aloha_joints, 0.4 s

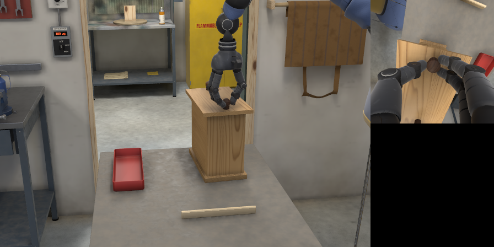R joints 127 28 -123 120 -61 21 153, 652 -96 303, -1 2 -100, 90 43 0, 21, tips 0 -22 177, 15 21 178, -15 21 178. Torso joints 794. Base. Camera 668 1509 797, 8 -94 -34, -100 -8 -1
[2.210, 0.486, -2.140, 2.087, -1.073, 0.374, 2.663, 0.14, 0.000, -0.022, 0.177, 0.015, 0.021, 0.178, -0.015, 0.021, 0.178, 0.794, 0.000, 0.000, 0.000]

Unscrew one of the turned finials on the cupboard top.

[2.248, 0.464, -2.193, 2.089, -1.018, 0.388, 2.023, 0.02, 0.000, 0.001, 0.166, 0.015, 0.001, 0.171, -0.015, 0.002, 0.171, 0.793, 0.000, 0.000, 0.000]
